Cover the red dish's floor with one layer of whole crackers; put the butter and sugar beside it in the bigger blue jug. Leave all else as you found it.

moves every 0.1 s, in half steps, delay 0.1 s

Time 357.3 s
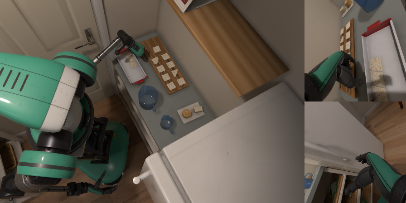C568 R461832249574512566559536428096t515488623i521606624m504606625r487607622l472604602e367750241 L500795451499594535410484541039t515490624i515416626m506456574r490460566l478460559e419767395

L542496529501446510500
L542496529500446508500
L543496531502446508500
L543496531503446510500
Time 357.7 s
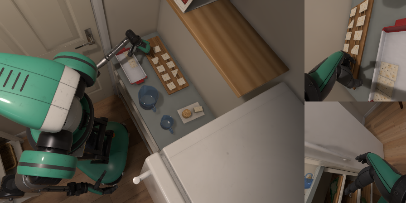C568 R461832249574512566559536428096t515488623i521606624m504606625r487607622l472604602e367750241 L507794457481593531403478505039t515490624i515416626m506456574r490460566l478460559e431767397

L541496532503446510500
L541496532502446508500
L540498530502448508500
L537504527500452508500
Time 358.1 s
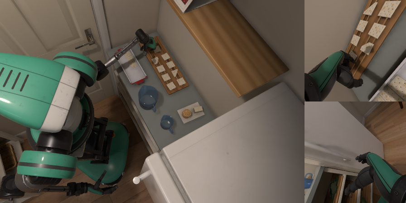C568 R461832249574512566559536428096t515488623i521606624m504606625r487607622l472604602e367750241 L514794463467592523407474473039t515490624i515416626m506456574r490460566l478460559e441766399

L525518520502468506500
L514532511501484504500
L503526503
hold
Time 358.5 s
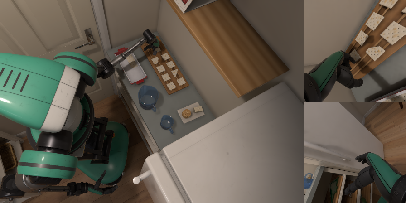C568 R461832249574512566559536428096t515488623i521606624m504606625r487607622l472604602e367750241 L518798466459590516416470455039t515490624i515416626m506456574r490460566l478460559e450762401

hold
hold
hold
L500510500
L500520500
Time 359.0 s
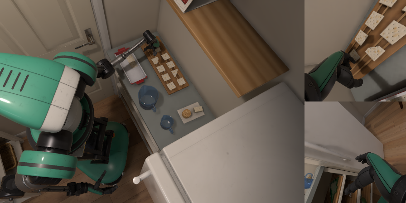C568 R461832249574512566559536428096t515488623i521606624m504606625r487607622l472604602e367750241 L518798466460590516415470456039t515490624i515416626m506456574r490460566l478460559e450763401

L502522499500498500500
L504514501
L504510501
L505506503
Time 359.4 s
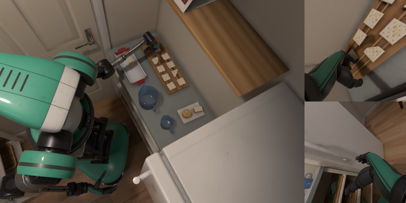C568 R461832249574512566559536428096t515488623i521606624m504606625r487607622l472604602e367750241 L519802466460590516416470455039t515490624i515416626m506456574r490460566l478460559e450763400

L507502504
L509500504
L507500502
hold
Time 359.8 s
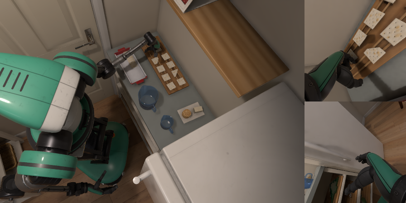C568 R461832249574512566559536428096t515488623i521606624m504606625r487607622l472604602e367750241 L520802467460590516416470455039t515490624i515417626m506456574r490460566l478460559e452762401

hold
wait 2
L503500503
L507500504
L512500507
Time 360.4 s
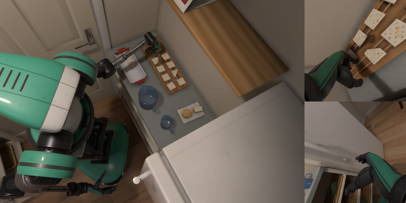C568 R461832249574512566559536428096t515488623i521606624m504606625r487607622l472604602e367750241 L521802467460590516416470455039t515490624i515417626m506456574r490460566l478460559e452761401

L512500507
L512500507
L512500505
L512500505
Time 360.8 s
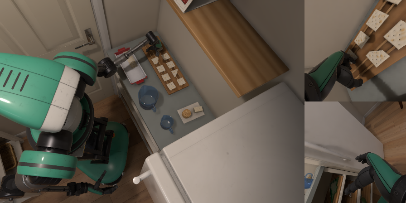C568 R461832249574512566559536428096t515488623i521606624m504606625r487607622l472604602e367750241 L523803468460590516416470455039t515490624i515417626m506456574r490460566l478460559e455760402

L509498504
L503494503
L500488500
L500476500501500498500
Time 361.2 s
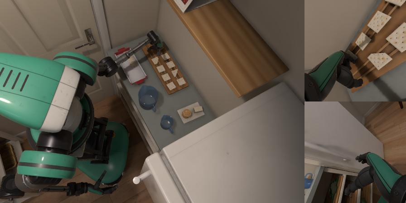C568 R461832249574512566559536428096t515488623i521606624m504606625r487607622l472604602e367750241 L524802469460590516416470455039t515490624i515417626m506456574r490460566l478460559e456759403

L505468503503500495500
L522478512509502487500
L542494521517502478500
L554508528521500473500
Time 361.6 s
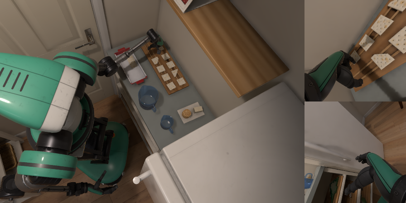C568 R461832249574512566559536428096t515488623i521606624m504606625r487607622l472604602e367750241 L526797470463591519415475454039t515490624i515417626m506456574r490460566l478460559e456759403

L554510528521500471500
L540516522516500477500
L524520512510500485500
L512516505
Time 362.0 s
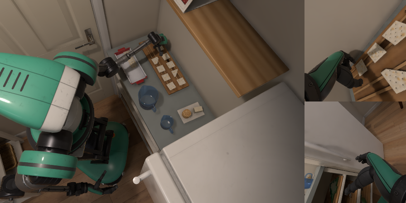C568 R461832249574512566559536428096t515488623i521606624m504606625r487607622l472604602e367750241 L537800476481593531412497453039t515490624i515416626m506456574r490460566l478460559e457760401

hold
hold
hold
hold
L498514501t500495500i500504500
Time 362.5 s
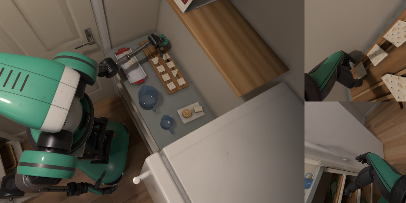C568 R461832249574512566559536428096t515488623i521606624m504606625r487607622l472604602e367750241 L538801476482593532412500453039t515490624i515416626m506456574r490460566l478460559e457760401

L498528501
L498526501i500504500
L500510500t500496500i500505500
Li500505500
